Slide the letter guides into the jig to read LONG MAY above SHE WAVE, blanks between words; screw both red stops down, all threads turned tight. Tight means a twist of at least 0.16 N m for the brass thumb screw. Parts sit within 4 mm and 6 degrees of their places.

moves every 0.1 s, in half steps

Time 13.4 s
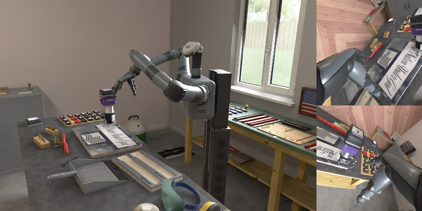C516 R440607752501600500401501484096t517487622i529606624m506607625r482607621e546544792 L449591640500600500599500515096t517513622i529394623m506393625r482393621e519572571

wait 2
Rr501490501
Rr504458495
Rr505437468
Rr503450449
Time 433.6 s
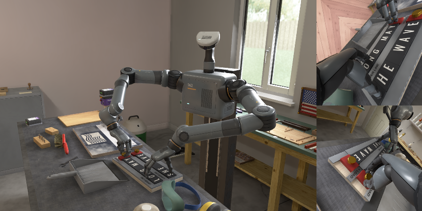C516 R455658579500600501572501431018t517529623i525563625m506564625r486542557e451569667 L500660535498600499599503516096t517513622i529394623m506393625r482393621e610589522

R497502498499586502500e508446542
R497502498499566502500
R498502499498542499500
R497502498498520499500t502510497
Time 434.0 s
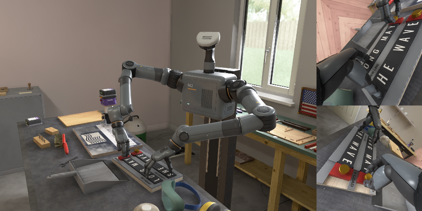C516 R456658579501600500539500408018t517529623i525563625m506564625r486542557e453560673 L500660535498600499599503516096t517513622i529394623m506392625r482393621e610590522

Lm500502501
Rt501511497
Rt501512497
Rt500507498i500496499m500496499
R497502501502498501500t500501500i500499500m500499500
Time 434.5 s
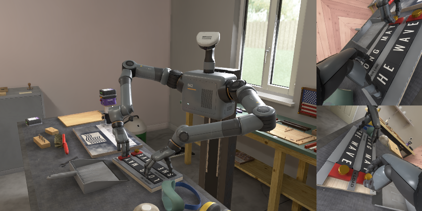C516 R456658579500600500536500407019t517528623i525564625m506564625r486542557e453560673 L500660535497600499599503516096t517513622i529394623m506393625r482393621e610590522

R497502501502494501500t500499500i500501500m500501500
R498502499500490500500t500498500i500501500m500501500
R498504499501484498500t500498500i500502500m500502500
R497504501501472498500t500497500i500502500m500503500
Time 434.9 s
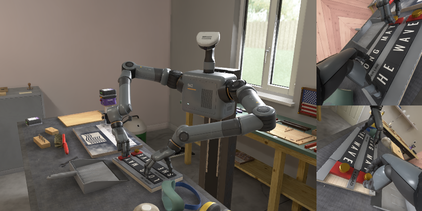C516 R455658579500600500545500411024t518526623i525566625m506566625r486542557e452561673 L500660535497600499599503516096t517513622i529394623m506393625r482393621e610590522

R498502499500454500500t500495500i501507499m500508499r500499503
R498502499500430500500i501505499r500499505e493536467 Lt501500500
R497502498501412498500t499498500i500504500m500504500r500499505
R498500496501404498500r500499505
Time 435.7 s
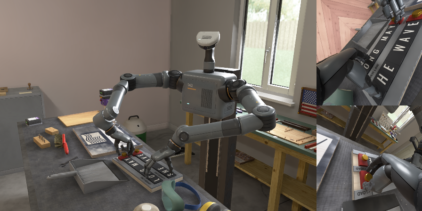C516 R455658579501600499599499516034t517522623i526572625m506572625r487540566e453576651 L500660535497600499599503516096t517513621i529394623m506393625r482393621e610589522

R498502496502404501500e523510426
R497502498501404503500
R495500497501402503500
R496500495502402504500e520492456 Lt500498500
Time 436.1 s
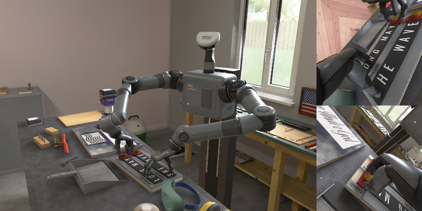C516 R455658579501600499564500577034t517522623i526572625m506572625r487540567e457578638 L500660535497600499599503516096t517513621i529394623m506393625r482393621e610590522

R498502496502404504500
R498500496501404503500 Lt500497501m500501500
R497502498502410501500e503484492 Lt500496501
R497500498500432500500 Lt500496502
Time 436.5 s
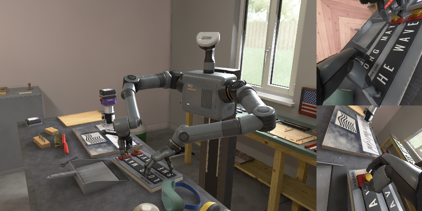C516 R455658579501600500502500600034t517522623i526572625m506572625r487540567e459576633 L500660535498600499599502516096t517512622i529394623m506392624r482393621e610590522

R498500496500456500500 Lt501495502m500502501
R498500496499480502500 Lt501496501
hold
Lm500503502
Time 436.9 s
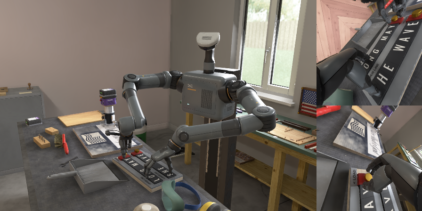C516 R455658578500600500489500599034t517522623i526572625m506572625r487540567e459574634 L500660535498600499599502516096t517510622i529394623m506392624r482393621e610590522

hold
Lt500497500
Lt500498500
hold
Lt500498501
R498502499
hold
Rt500505500i499495500m500495500
Rt500510500i499490500m500490500 Lt501498500
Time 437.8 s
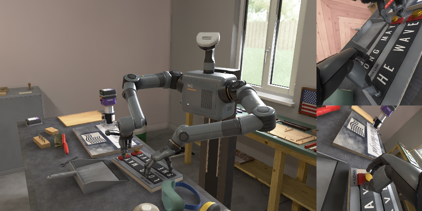C516 R455658579500600500489500599033t517522623i526572625m506572625r487540567e459574634 L500660535498600499599502516096t517509623i529394623m506393625r482393621e610590522

Rt500503500i500498500m500498500 Lt501499499
Rt500499500i500499500m500499500
Rt500499500i500499500m500499500 Lt500499500
Rt501505499i500495499m500496499r500500499
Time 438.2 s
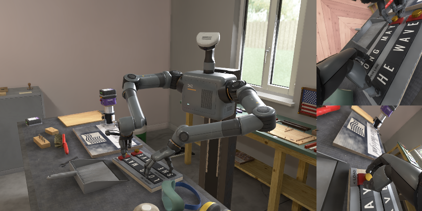C516 R455658579500600500489500599023t517526624i525566625m506566625r487540567e459574634 L500660535498600499599503516096t518509622i529394623m506393625r482393621e610590522

Rt501510498i499494499m500494498r500500497
Rt501513497i500494499m500494498
R498502499500510500500m500494498r500500497
R498502499500528500500t501512497i500494498m500494498r500500497
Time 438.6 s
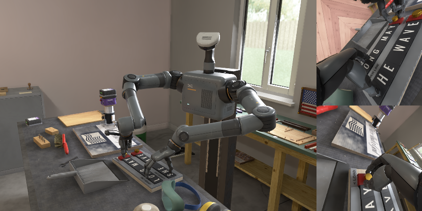C516 R455658579500600500492500600019t517528623i525564625m506564624r487540564e459575634 L500660535498600499599503516096t518509622i529394623m506393625r482393621e610590522

R497502501501556498500r500500497
R497502501501584498500m500494498r500500497e501510498
R497502501500602500500r500500497
R500502500500608500500
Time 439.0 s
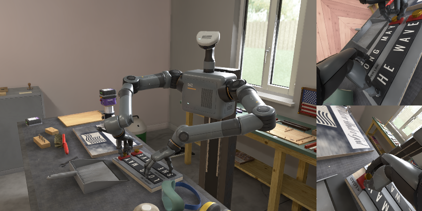C516 R455658579500600500555500584019t516528623i525563624m506564624r487540559e459577634 L500660535497600499599503516096t518509622i529394623m506393625r482393621e610589522

R499502502500608500500t502512497r500501498e481506543
R497502501500610500500
R498502499498608499500e475488570
R498502499498608499500r500501499
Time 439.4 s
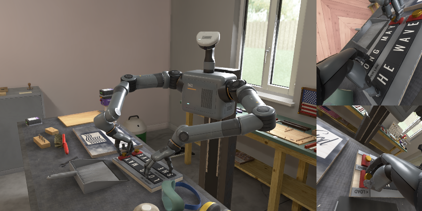C516 R455658579499600500596501528019t517528623i525563624m506564624r487541558e454577646 L500660535498600499599502516096t517509622i529394623m506393625r482393621e610589522

R500502500498608499500
R497502501498610499500e485470591
R498502499498610499500
R498502499500610500500
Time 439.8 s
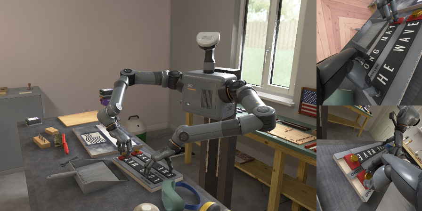C516 R455658579500600501581501441019t517529623i525564624m506564624r487542557e451571664 L500660535498600499599502516096t517509622i529394623m506393625r482393621e610590522

R498502499500594500500e505454561
R497502501497572501500
R498504499497556501500
R498504499499550502500
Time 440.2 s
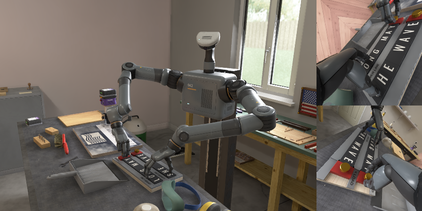C516 R455658579500600501540500408019t517529623i525564624m506564624r487542557e452563673 L500660535498600499599502516096t517509622i529394623m506393625r482393621e610590522

R496502499499546502500e510450492
R496502499500540500500e508460491
R497502498500534500500
R499504497500532500500
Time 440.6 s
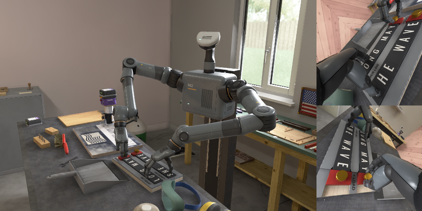C516 R456658579500600501516501401019t518529623i525564624m506564624r487542557e454556673 L500660535498600499599502516096t517509622i529394623m506393625r482393621e610590522

R500504500498532499500
R498502499498532499500
R498502499500532500500
R498504499502540501500 Lm500502500
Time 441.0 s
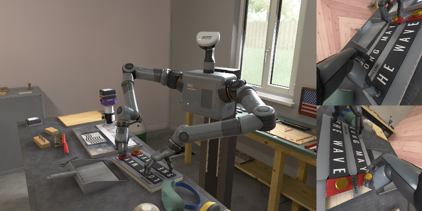C516 R456658579500600501489501401019t517529623i525564624m506564624r487542557e453564680 L500660535498600499599503516096t517509622i529394623m506393625r482393621e610590522

R498504499500566500500
R498504499500592500500e496544492
R497502498498606499500 Lm500502501
R498502496500608500500t500511497m500493498r500501499
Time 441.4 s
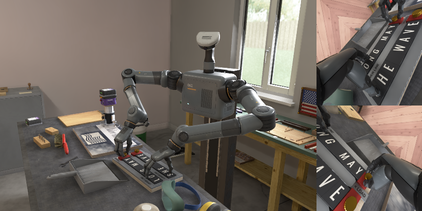C516 R456658579501600500430501429019t517529623i525564624m506564624r487542557e452573679 L500660535498600499599502516096t517509622i529394623m506393624r482393621e610590522

R497504498500610500500e492534425
R497504498500610500500 Lm500503502
R497502498502610501500
R497502498503608499500e509532410
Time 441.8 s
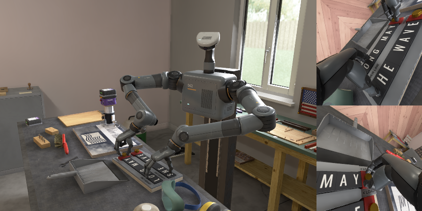C516 R455658578501600499400501502019t517528623i525563624m506563625r486543556e451581663 L500660535498600499599502516096t517509622i529394623m506393625r482393621e610590522

R497502498503608499500
R498502499502602501500
R498502499502578501500
R498502499501552498500e511514469
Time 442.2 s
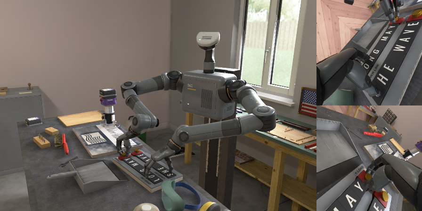C516 R455658578500600500419500559019t516528623i525563624m506563625r486543556e455588648 L500660535498600499599503516096t517509622i529394623m506393625r482393621e610590522

R498502499501526498500
hold
hold
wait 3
Ri500495499m500495498
